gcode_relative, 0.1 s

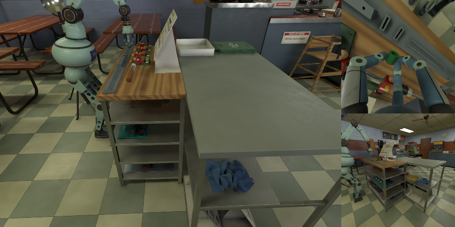R 383 -36 911, 2 -1 -100, -11 99 -2, 14, tips 0 -34 146, 7 2 146, -4 0 146. Base. Camera 662 -1657 1332, 3 83 -56, 100 -3 0

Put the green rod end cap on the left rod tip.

G91 G1 X1.2 Y24.3 Z1.5 A-0.2 B-0.4 C5.6 S14.1
